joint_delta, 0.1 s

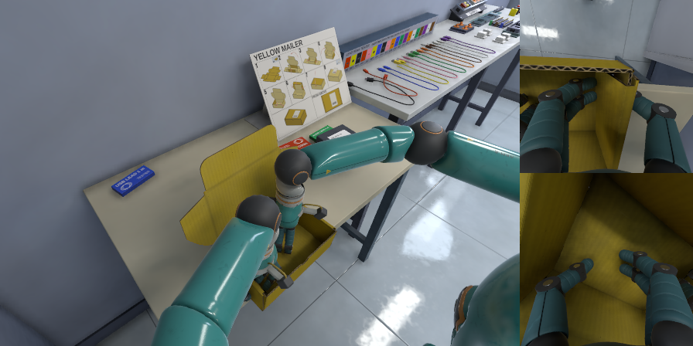R joints 125 15 -76 63 -87 91 123, 510 144 820, 0 0 -100, -67 74 0, 36, tips 0 -27 146, 12 26 147, -12 27 147. L joints 122 90 -91 122 -81 81 154, 447 281 824, -1 4 -100, -12 99 4, 27, tips 0 24 144, 12 -21 146, -12 -21 146. Torso joints 333. Base. Camera 201 453 1444, 58 -44 -68, -60 -80 0

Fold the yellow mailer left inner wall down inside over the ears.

R496496494499496497503504t500500500i500505501m500504501 L499502501499501499496473t500475490i500517494m500517494 B500500500
